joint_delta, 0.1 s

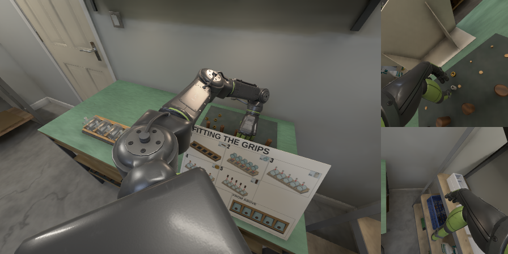R joints 124 40 -81 88 -93 97 -132, 507 -190 505, 0 0 -100, 100 0 0, 96, tips 15 -12 123, 21 106 124, 4 106 125, -13 107 122, -28 104 102. L joints 85 46 -112 53 129 -95 -140, 458 377 70, 0 -1 -100, 77 64 0, 24, tips 15 -28 124, 23 -66 126, 6 -67 125, -10 -40 66, -22 -39 60. Torso joints 444. Base. Head 66 46. Camera 58 74 614, 28 63 -72, 91 -41 0

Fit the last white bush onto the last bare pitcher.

R500500500499500500499500 L485494505488496510491499t500500500i500500500r500500500l500500500 B500500500 E499500
